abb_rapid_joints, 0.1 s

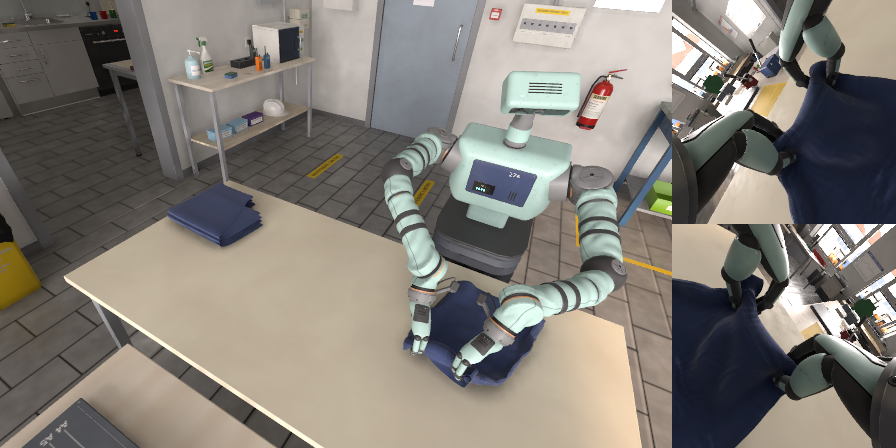R joints 102 30 -101 60 -110 46 -147, 686 -39 86, 0 0 -100, 95 30 0, 2, tips 13 38 101, 17 53 105, 5 52 105. L joints 76 30 -51 62 72 -66 36, 694 73 87, 5 -2 -100, -90 43 -5, 3, tips 14 -36 102, 18 -52 104, 4 -51 105. Torso joints 210. Base. Camera 1228 6 811, -71 -38 -60, -50 86 5
T_ROB_R: MoveAbsJ [101.6,30.2,-101.0,59.8,-110.2,45.7,-146.8], vmax, fine, tool0;
T_ROB_R: g_MoveTo 2.2;
T_ROB_R: Set_thumb [13.5,37.6,101.0];
T_ROB_R: Set_index [17.1,52.6,104.7];
T_ROB_R: Set_middle [5.2,52.2,104.7];
T_ROB_L: MoveAbsJ [76.3,30.1,-51.0,61.6,72.3,-66.2,36.5], vmax, fine, tool0;
T_ROB_L: g_MoveTo 3.2;
T_ROB_L: Set_thumb [13.7,-35.6,102.5];
T_ROB_L: Set_index [17.6,-51.6,104.5];
T_ROB_L: Set_middle [4.2,-51.1,104.6];
Set_torso [210.0];
Set_base [0.0,0.0,0.0];

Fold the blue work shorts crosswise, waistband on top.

T_ROB_R: MoveAbsJ [105.2,33.8,-101.7,67.1,-111.9,48.2,-142.7], vmax, fine, tool0;
T_ROB_R: g_MoveTo 0.0;
T_ROB_R: Set_thumb [18.0,63.6,84.3];
T_ROB_R: Set_index [16.8,29.7,93.4];
T_ROB_R: Set_middle [4.3,40.0,98.7];
T_ROB_L: MoveAbsJ [75.8,34.2,-50.0,70.3,73.5,-70.3,41.4], vmax, fine, tool0;
T_ROB_L: g_MoveTo 0.0;
T_ROB_L: Set_thumb [17.7,-66.4,83.4];
T_ROB_L: Set_index [16.6,-27.6,93.4];
T_ROB_L: Set_middle [4.3,-39.4,99.2];
Set_base [0.0,-0.1,0.0];
